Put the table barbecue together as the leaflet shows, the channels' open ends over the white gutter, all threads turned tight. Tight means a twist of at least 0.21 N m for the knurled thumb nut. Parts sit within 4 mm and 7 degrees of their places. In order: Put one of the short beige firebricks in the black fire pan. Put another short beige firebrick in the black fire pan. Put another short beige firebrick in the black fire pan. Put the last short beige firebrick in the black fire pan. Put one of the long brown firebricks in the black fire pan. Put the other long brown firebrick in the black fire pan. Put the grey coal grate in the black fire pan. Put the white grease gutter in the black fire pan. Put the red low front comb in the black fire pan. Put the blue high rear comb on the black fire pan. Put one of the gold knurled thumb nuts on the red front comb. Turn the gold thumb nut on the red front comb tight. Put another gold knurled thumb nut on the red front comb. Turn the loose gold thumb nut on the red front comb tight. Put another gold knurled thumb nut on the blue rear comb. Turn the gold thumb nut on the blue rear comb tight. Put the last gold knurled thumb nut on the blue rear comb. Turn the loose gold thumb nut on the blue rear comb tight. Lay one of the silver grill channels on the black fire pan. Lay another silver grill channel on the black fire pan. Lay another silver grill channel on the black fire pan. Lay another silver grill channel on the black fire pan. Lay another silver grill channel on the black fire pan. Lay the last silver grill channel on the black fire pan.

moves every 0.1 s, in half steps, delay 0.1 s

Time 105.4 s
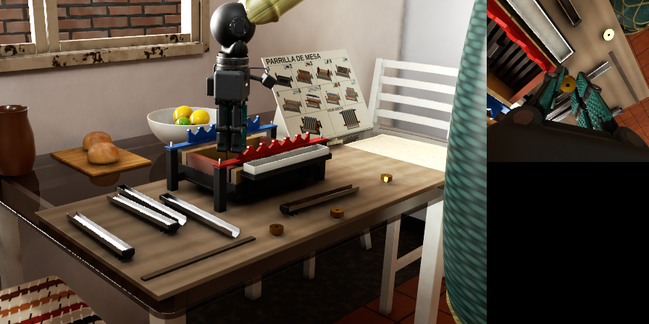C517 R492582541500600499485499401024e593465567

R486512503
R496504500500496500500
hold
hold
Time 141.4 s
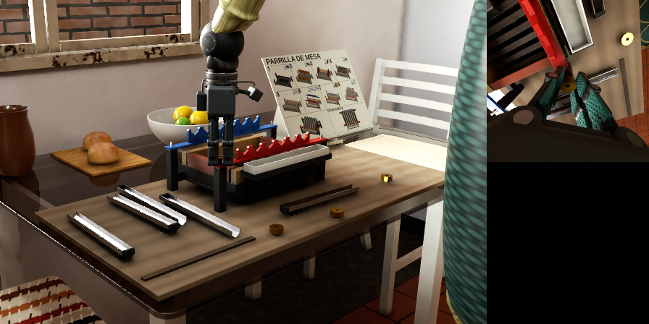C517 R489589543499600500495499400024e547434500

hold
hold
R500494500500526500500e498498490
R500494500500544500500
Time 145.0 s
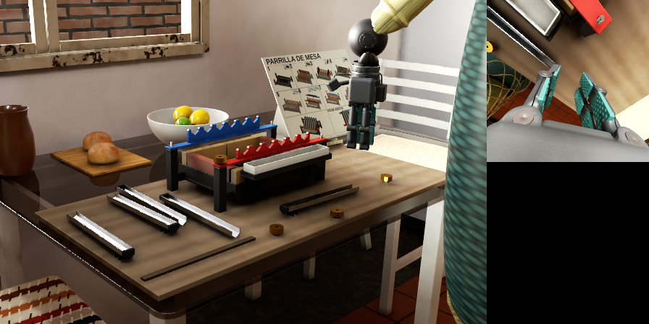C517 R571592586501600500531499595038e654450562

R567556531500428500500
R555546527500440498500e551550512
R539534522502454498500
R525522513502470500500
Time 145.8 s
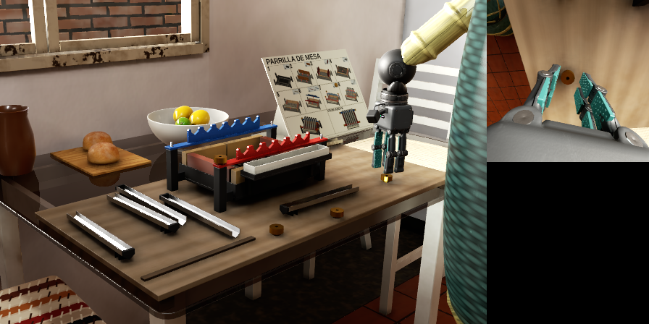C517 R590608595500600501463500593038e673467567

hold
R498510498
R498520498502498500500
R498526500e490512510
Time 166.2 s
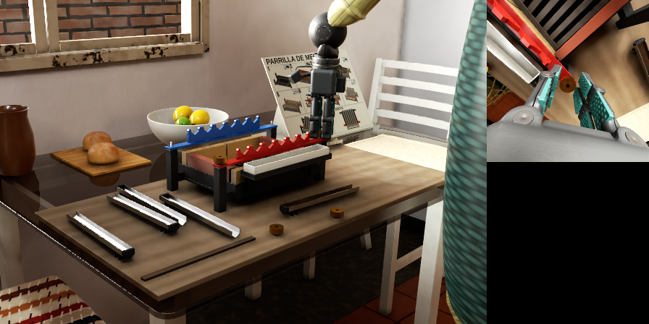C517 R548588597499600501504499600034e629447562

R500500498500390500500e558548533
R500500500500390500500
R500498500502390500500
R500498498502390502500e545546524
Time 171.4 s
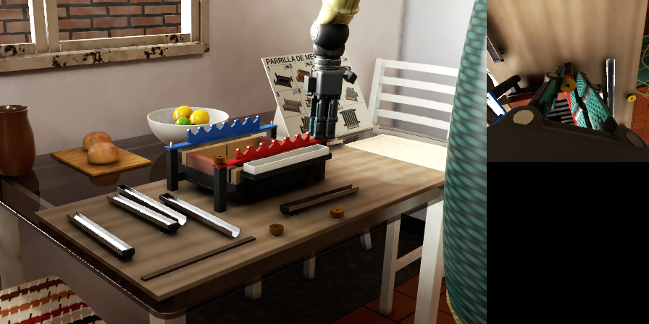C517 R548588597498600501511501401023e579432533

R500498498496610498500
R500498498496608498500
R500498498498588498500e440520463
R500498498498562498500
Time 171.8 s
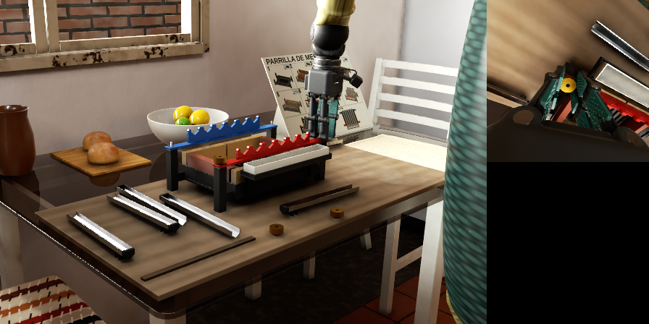C517 R548588597498600501431499428023e561436522

R500498498498534498500
R500498498500512498500
hold
hold
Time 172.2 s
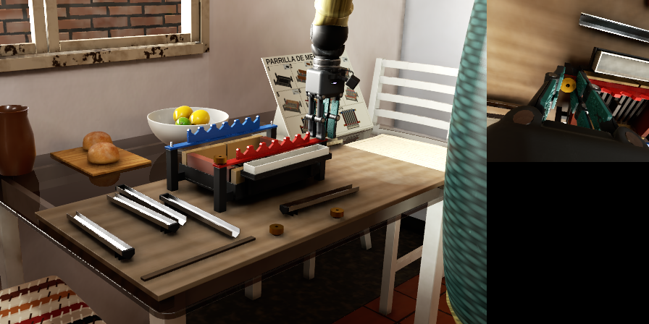C517 R548588597499600501420500440023e557437520

R500498498500500500511
hold
hold
hold
R500500500500488498500
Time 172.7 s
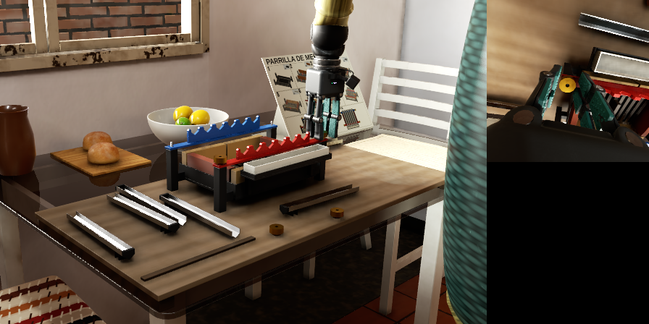C517 R548588597499600501420499440034e557437520

R500500500500462500500
R500500500500434500500
R502498500500410500500e562480537
R500500500502394500500
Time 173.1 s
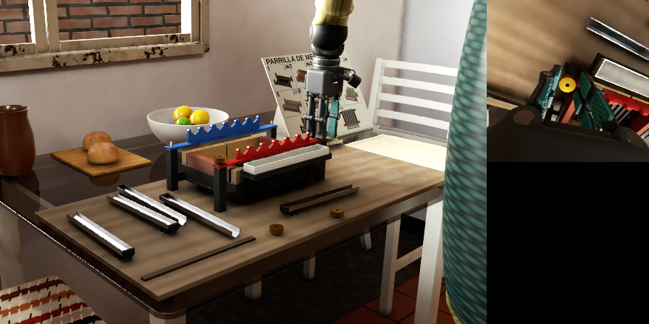C517 R548588597500600500446500416034e565435525

R500498500502390502500
R500500498500390502500
R500498500500390500500
R500500500502390500500e570496543
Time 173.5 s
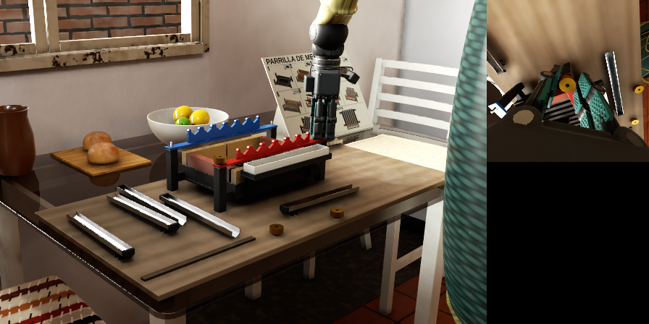C517 R548588597499600500526500404034e580432534

R498500500502390500500
R500498500500390500500
R500498500500390500500
R498498500500390502500e576512544
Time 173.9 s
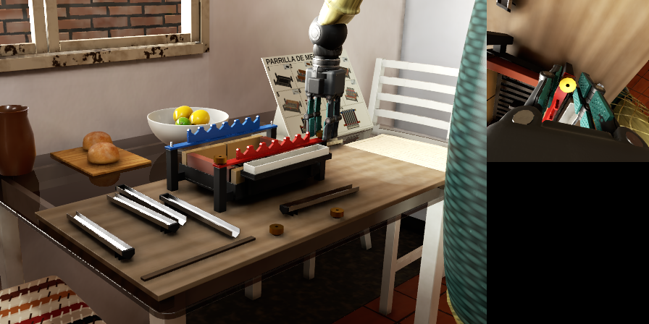C517 R548588597500600501584501446034e591432541

R500500498500390502500
R500500500502392500500e574522542
R498500498502392500500
R498498498500390500500
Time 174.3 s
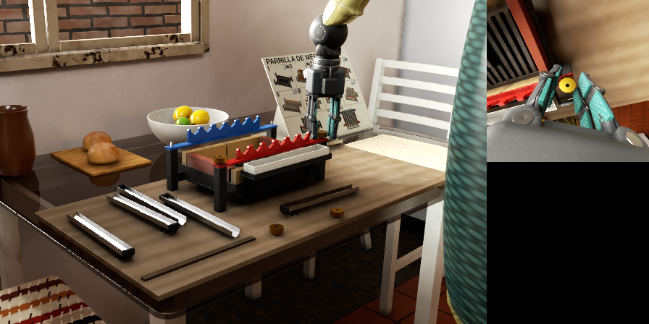C517 R548588597499600501594500535034e611437552

R500498498500390500500
R500500500502390500500e570538541
R498502498502390500500
R498500498500390500500
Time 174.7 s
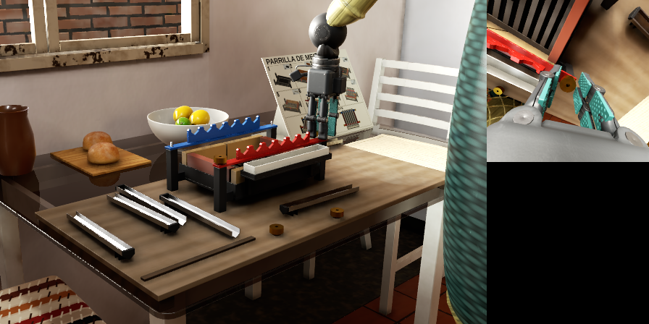C517 R548588597500600501546499589034e623443559

R500500498500392500500
R500498500500390502500e561548531
R500498498500390502500e559552531
R500500500502390500500
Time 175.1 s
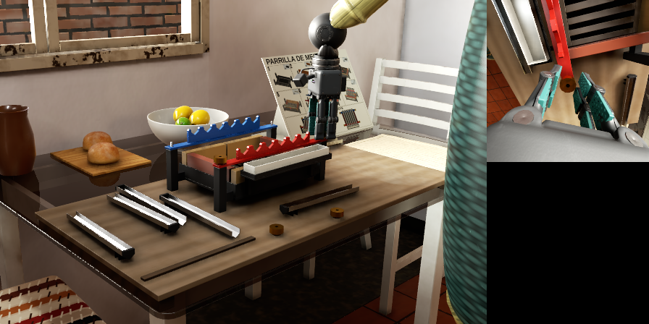C517 R548588597500600500465499594034e635452566

R498502498502390500500e539544522
R498500498500390500500
R500498498500394500500e535542518
R500498498502396500500
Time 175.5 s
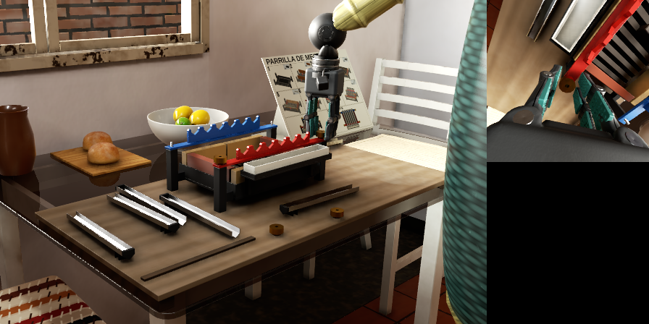C517 R548588597500600500407499537034e645462571

R500500498502396500500
R498500498500394500500e525534513
R500500498500394500500
R500500500500398500500
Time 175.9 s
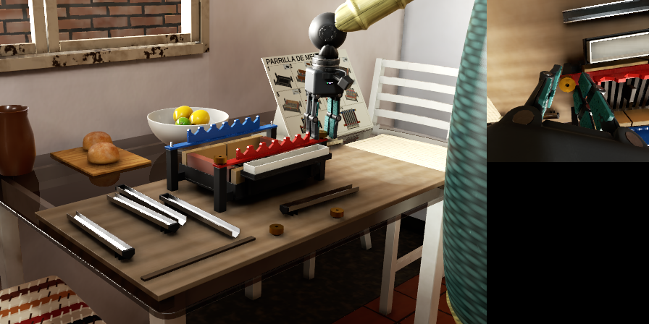C517 R548588597500600500413500451034e651471574

R500498498500418500500e516524507
R500498498500444500500
R500500498500470500500
hold
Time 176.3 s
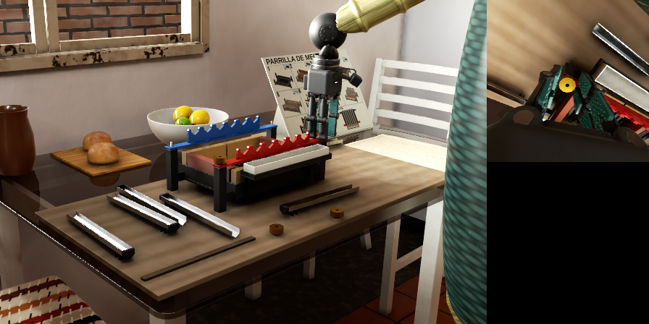C517 R548588597500600500450500413034e654475575

hold
hold
R500498500500500502481
hold
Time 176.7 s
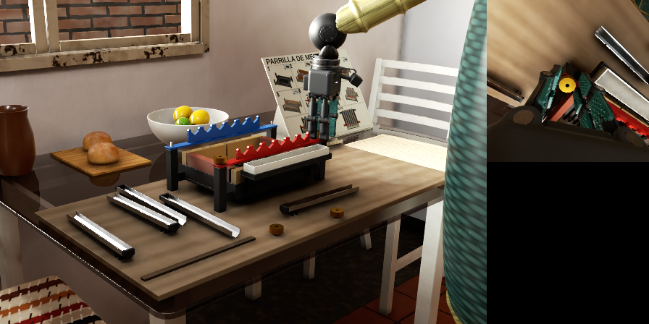C517 R548588597500600500452500412034e654475575

hold
hold
R498498498500506500500
R498498498500532500500
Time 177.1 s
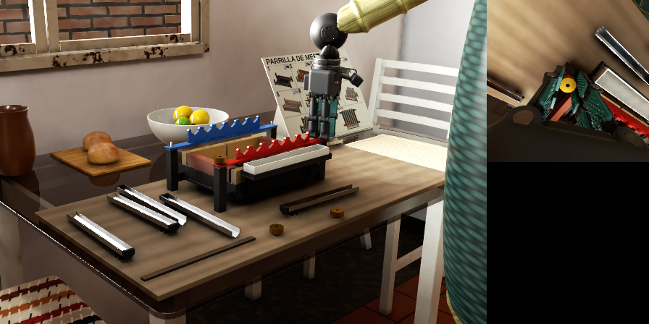C517 R548588597499600500452500412025e654475575

R498498498500564500500e488484495
R498498498500586500500
R498498498500598500500e482472491
R498498498498604500500
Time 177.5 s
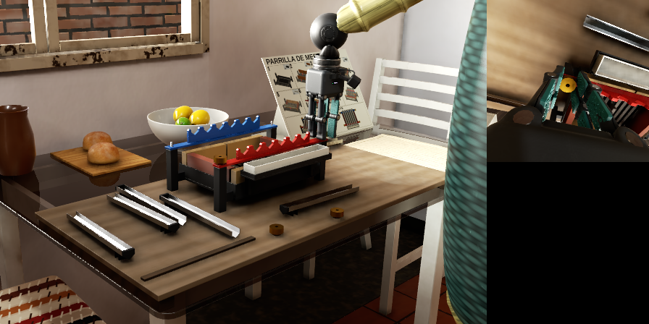C517 R548588597499600501415499447025e651470574

R498498498498606500500e477470489
R498498498498606498500
R498498498498606498500e473466487
R498498498500608500500
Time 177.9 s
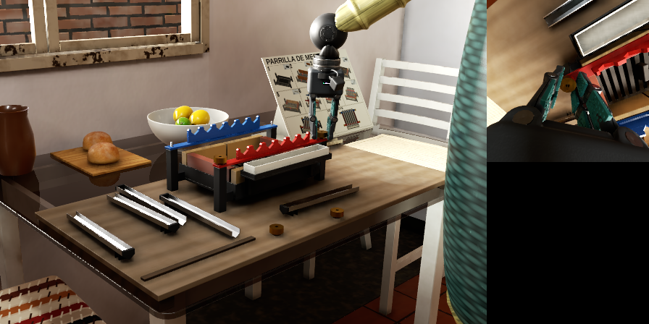C517 R548588597499600500401499514025e647465572

R498498498500608500500
R498498498498610500500e459458480
R498498498498610498500e457460478
R498498498498610498500
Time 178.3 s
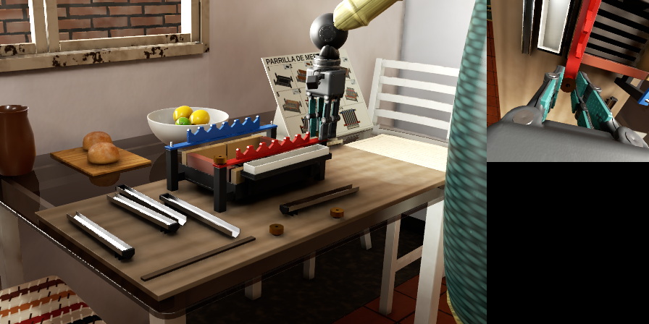C517 R548588597499600501442499582024e640456568

R498498498498610498500e445454471
R498498498498612498500
R498498498498612498500e438456465
R498498498498610498500
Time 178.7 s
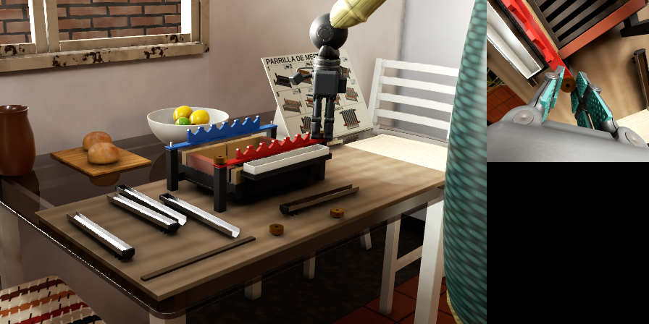C517 R548588597499600500522500598024e628447562

R498498498498610498500
R500498498500610498500e432464461
R500498498500610498500
R500498500498610498500
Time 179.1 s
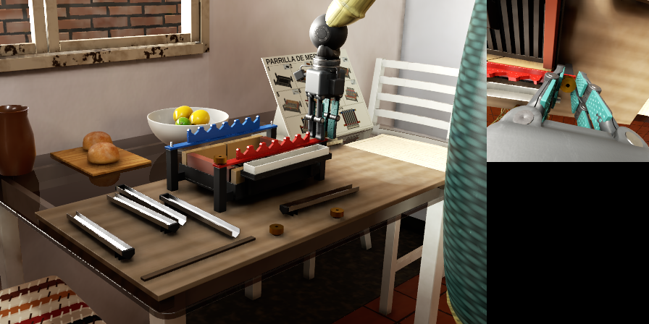C517 R548588597499600500587501549024e614438554

R500496500498612498500
R500496498500610498500
R500496498500610498500e428484456
R500496498500610498500
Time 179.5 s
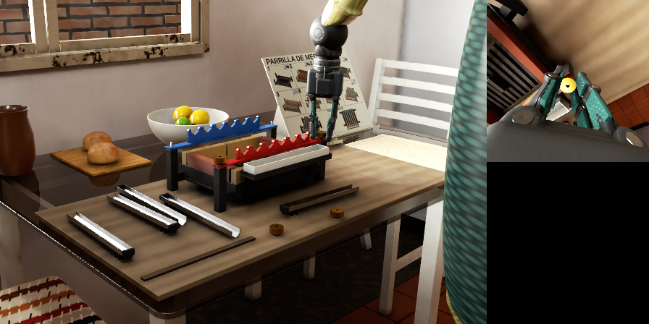C517 R548588597499600500591501459024e595433543

R500496498498610498500
R500496498498610498500
R500496498498608498500e428502456
R500496498498602498500
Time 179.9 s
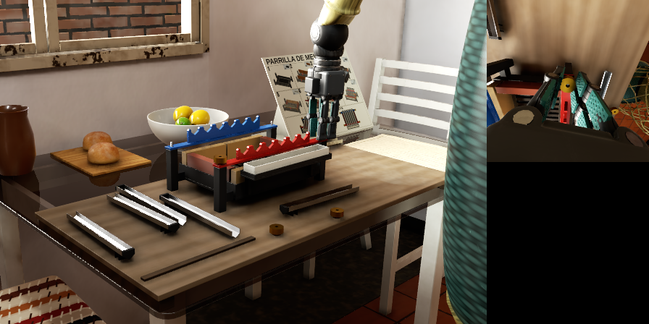C517 R548588597498600500541501409024e584432536

R500496498500592498500e440506463
R500496498500578498500
R500496498500566498500
R500496498500544498500
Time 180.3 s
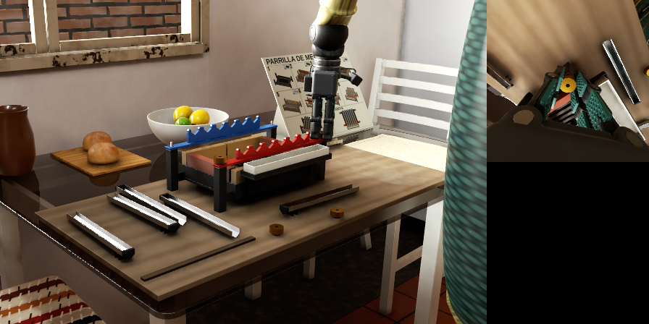C517 R548588597499600501474500403023e571433529

R500496498500520500500
hold
hold
R500496498498524500500
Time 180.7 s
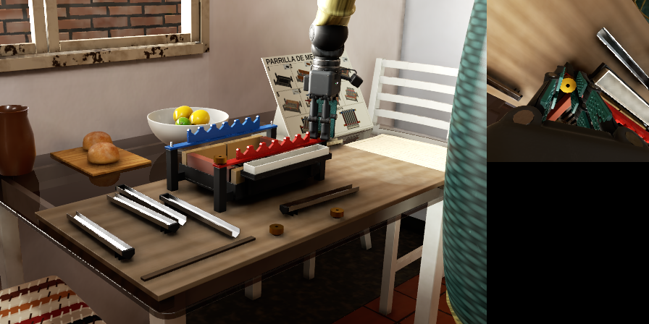C517 R548588597499600501456500410023e567434526

R500496498498542500500
R500496498500534500500
hold
hold
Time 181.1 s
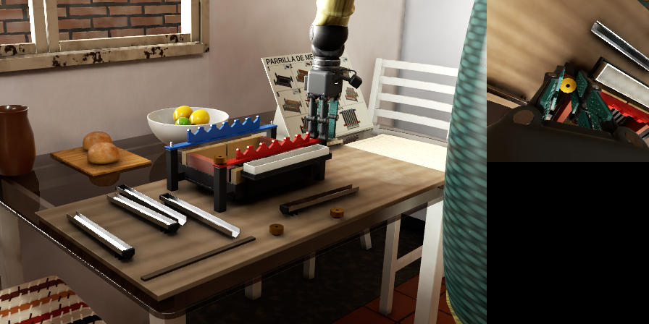C517 R548588597499600501440500420024e564435524

R500496498500504500514
hold
hold
hold
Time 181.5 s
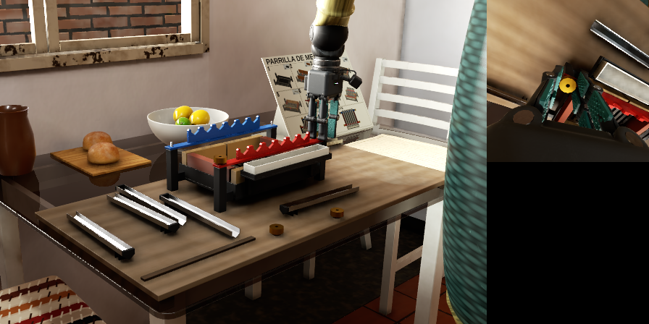C517 R548588597499600501439500421037e564435524

R500498500
R500488500
R500474500
R500462498
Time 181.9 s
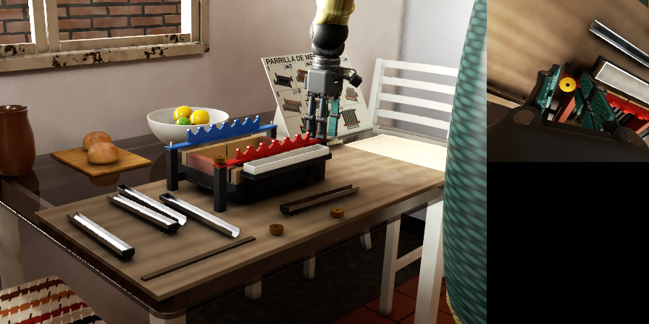C517 R548586597499600501439500421038e564434522

R500456494500496500500e513476479
R502466468500474500500e527466477
R503480440500450500500e537460478
R504492418500432498500e545458480
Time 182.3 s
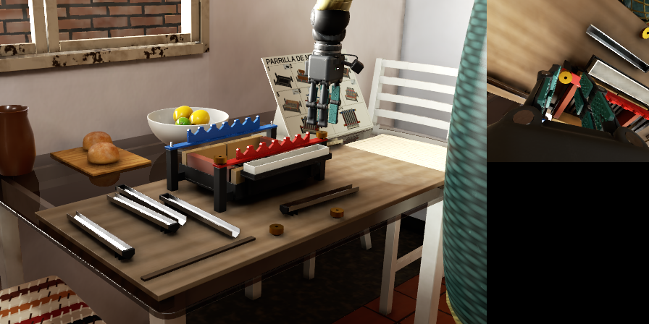C517 R548579594499600501445500416038e567429518

R502502408500422498500
R503516406500420500500
R504526410498422500500
R504532412498424500500
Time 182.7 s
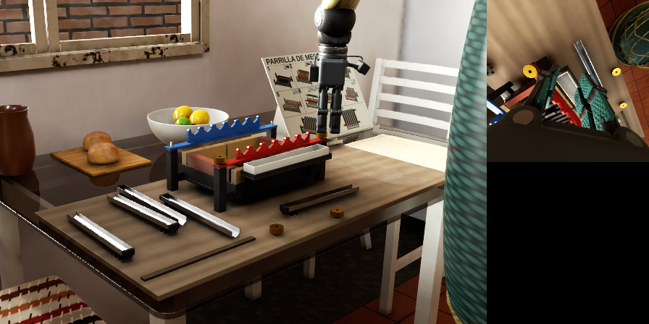C517 R549580575500600501497501400038e576421515

R502536412500426500500
R502548418500432500500
R502558426498438500500
R503566432498440500500
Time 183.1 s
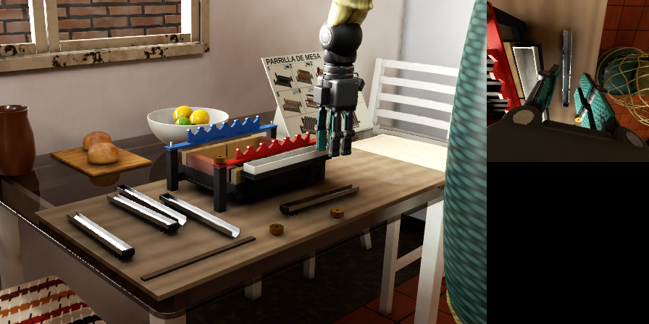C517 R549588557500600501551501414038e579420517

R503564434500442500500
R503558438500450500500
R501546448500458500500
R500534464498468502500
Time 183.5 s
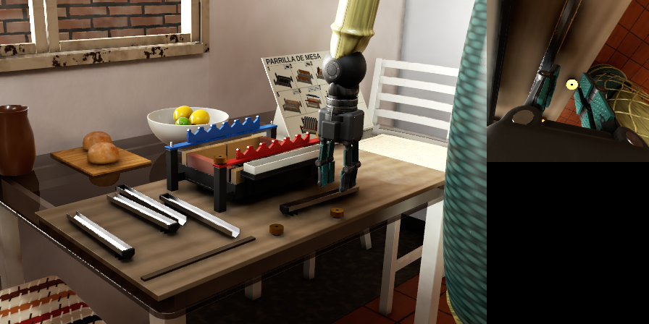C517 R550603541500600501584500446038e570429522

R503524474498478500500
R501510488500490500500
hold
hold
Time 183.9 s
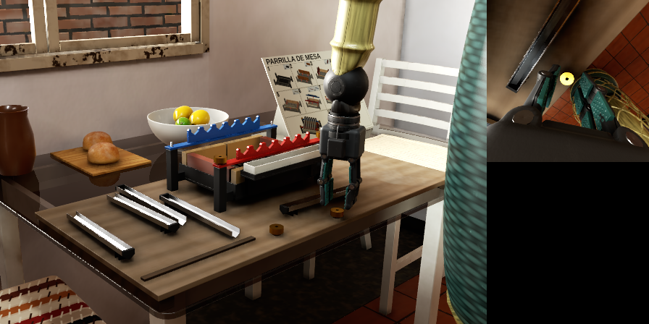C517 R550608537500600500591500458038e567431522

R502500500
hold
hold
R500510500
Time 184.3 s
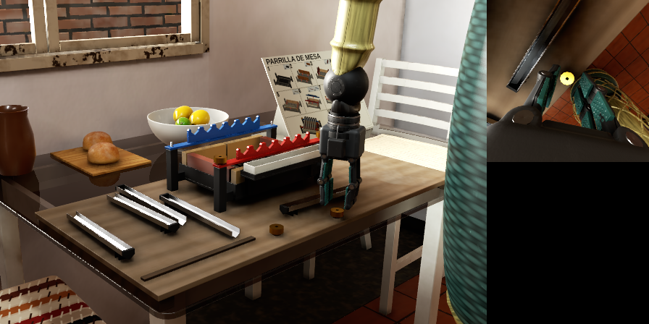C517 R550608537500600500591500458038e567431523

R500522502
R500528502
R500524500
R500518498
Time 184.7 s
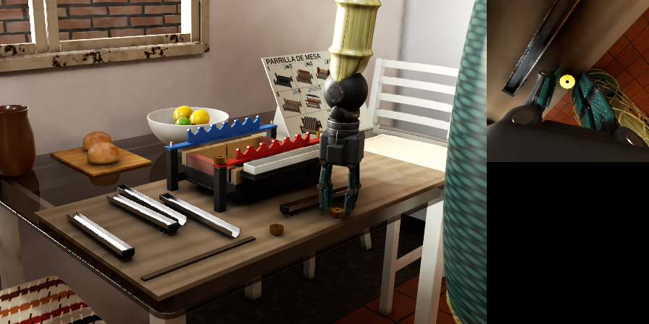C517 R550612537500600500591500458038e565435525

R500512500
R500506500
hold
hold
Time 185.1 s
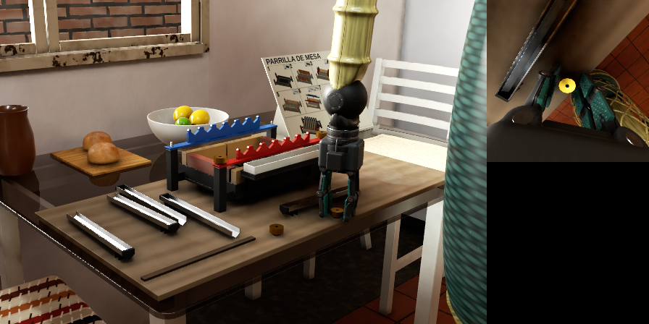C517 R550615537500600500591500458038e563437526

R500498498500500500462
hold
R500500500
hold
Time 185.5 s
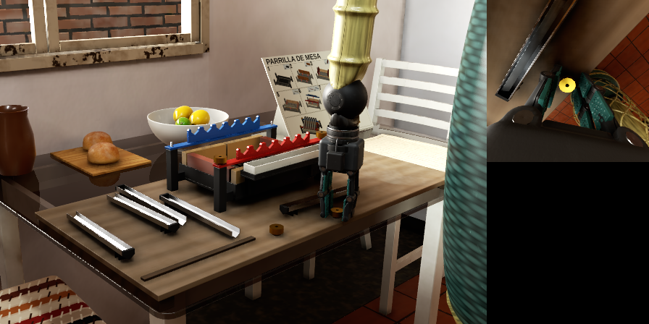C517 R550614537500600500591500458025e563437526

R500498500
R500486500
R496470500500494500500
R478452507500466500500
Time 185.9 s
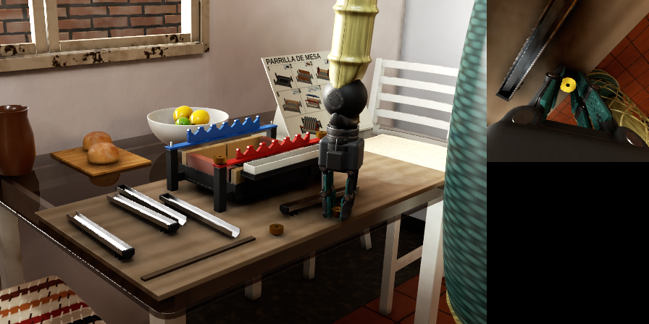C517 R550613537500600500591500458023e565435525

R457440516500436500500e546460492
R443432523500416500500
R437428527500406500500
R437424527500402500500
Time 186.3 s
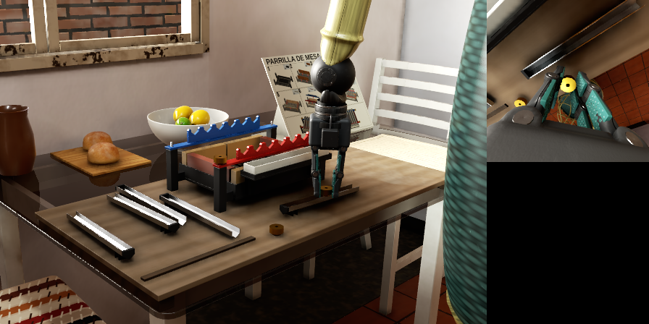C517 R542601540500600500600500498023e573428524

R435426527500400500500
R435442525500402500500e575512560
R435460527500402500500
R435470527498402500500
